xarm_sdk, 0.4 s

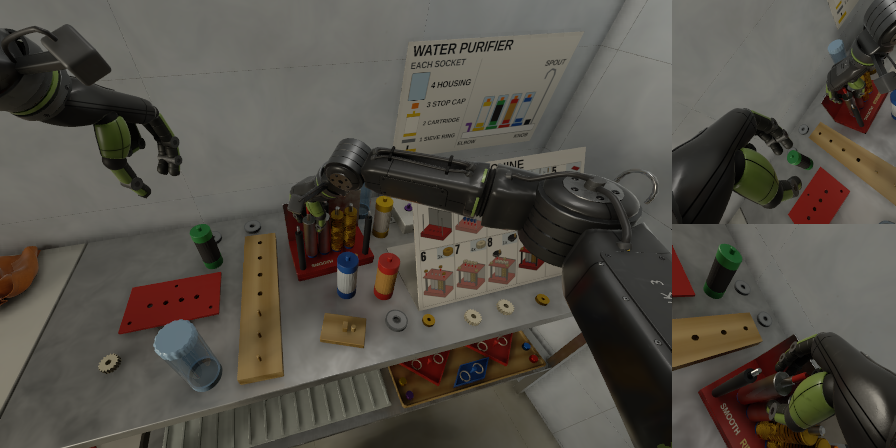R 576 75 960, 7 -4 -100, 67 74 2, 35, tips 15 22 124, 24 72 126, 6 71 125, -10 41 63, -22 40 56. L 422 256 1180, 1 0 -100, -99 17 -1, 35, tips 15 -22 124, 24 -72 126, 6 -72 125, -10 -40 66, -21 -39 60. Base. Head 2 43. Camera 106 5 1402, 72 2 -69, 3 -100 0
right.set_servo_cartesian([575.9, 75.0, 959.5, 178.8, 4.4, 137.5])
right.set_gripper_position(310)
right.move_thumb(15.2, 21.6, 124.3)
right.move_index(24.2, 72.1, 125.7)
right.move_middle(6.4, 71.2, 125.0)
right.move_ring(-9.9, 40.7, 62.8)
right.move_little(-22.1, 40.3, 55.9)
left.set_servo_cartesian([422.3, 256.0, 1180.3, -179.5, -0.1, -99.7])
left.set_gripper_position(312)
left.move_thumb(14.6, -21.7, 124.0)
left.move_index(23.6, -71.9, 125.6)
left.move_middle(5.9, -72.0, 124.9)
left.move_ring(-9.7, -40.4, 66.0)
left.move_little(-21.2, -38.6, 59.8)
base.move(0.0, 0.0, 0.0)
head.move(1.8, 43.5)

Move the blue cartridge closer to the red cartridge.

right.set_servo_cartesian([569.5, 67.4, 1029.1, 179.0, 4.6, 137.0])
right.move_thumb(15.4, 21.7, 124.3)
right.move_index(24.2, 72.0, 125.8)
right.move_middle(6.4, 70.8, 125.1)
right.move_ring(-9.9, 40.6, 65.5)
right.move_little(-21.7, 39.9, 57.7)
left.set_servo_cartesian([422.0, 256.2, 1180.3, -179.5, 0.0, -99.7])
left.move_thumb(14.7, -21.5, 124.0)
left.move_middle(5.8, -71.8, 124.9)
left.move_ring(-9.8, -40.1, 65.4)
left.move_little(-21.0, -38.6, 59.9)
base.move(0.0, -0.2, 0.0)
